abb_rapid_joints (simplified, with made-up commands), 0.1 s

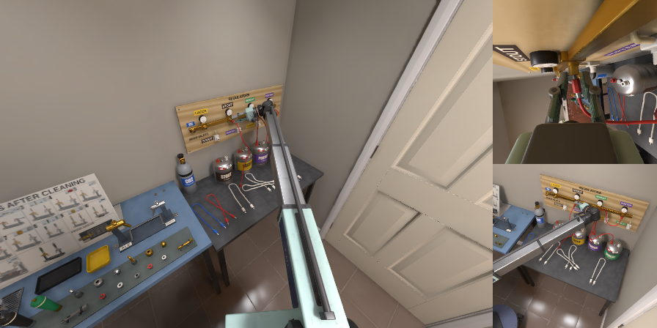R joints 2 98 288 290 72 -95 0, 1075 175 426, -1 95 -32, 11 -31 -94, 25. Torso joints 603. Head -4 38. Camera 41 165 865, 78 -5 -62, -6 -100 0
MoveAbsJ [2.3,98.1,288.1,289.5,72.0,-95.2,0.5], v10, fine, tool0;
g_MoveTo 24.7;
Set_torso [603.0];
Set_head [-3.6,38.2];

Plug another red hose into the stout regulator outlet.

MoveAbsJ [2.4,97.9,286.4,287.9,72.8,-95.3,0.0], v80, fine, tool0;
Set_head [-3.8,38.3];
